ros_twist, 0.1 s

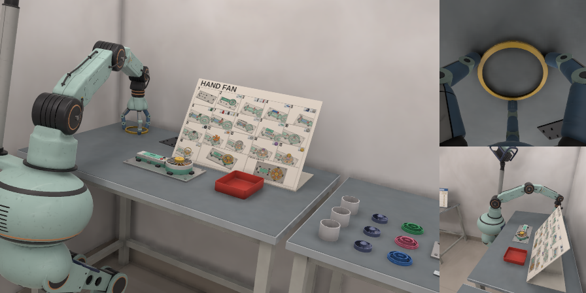R 610 194 14, 0 0 -100, 33 -94 0, 101, tips 0 -59 147, 51 29 146, -51 29 146. Base. Camera -1097 -1137 646, 84 44 -30, 49 -87 9

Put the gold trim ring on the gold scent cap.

twist: {linear: {x: -0.001, y: 0.000, z: 0.041}, angular: {x: 0.00, y: 0.00, z: 0.00}}
gripper: {position: 0.087}
thumb: {thumb_x: 0.000, thumb_y: 0.000, thumb_z: 0.000}
index: {index_x: 0.000, index_y: 0.000, index_z: 0.000}
middle: {middle_x: 0.000, middle_y: 0.000, middle_z: 0.000}
cmd_vel: {linear: {x: 0.000, y: 0.000}, angular: {z: 0.00}}
